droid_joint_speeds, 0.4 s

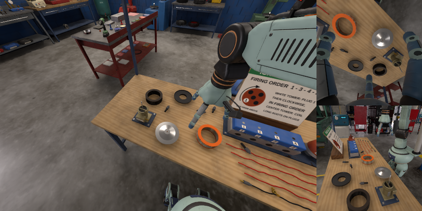R joints -22 -9 110 -3 72 -67, 323 124 364, 0 0 -100, 0 100 0, 142, tips 0 -82 147, 71 41 147, -71 41 147. Torso joints 284. Base. Camera 45 231 709, 60 17 -78, 28 -96 0

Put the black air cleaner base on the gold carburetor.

[0.00, 0.00, 0.00, 0.00, 0.00, 0.00, 0.00, 0.000, 0.000, 0.000, 0.000, 0.000, 0.000, 0.000, 0.000, 0.000, 0.000, 0.088, 0.136, 0.042]
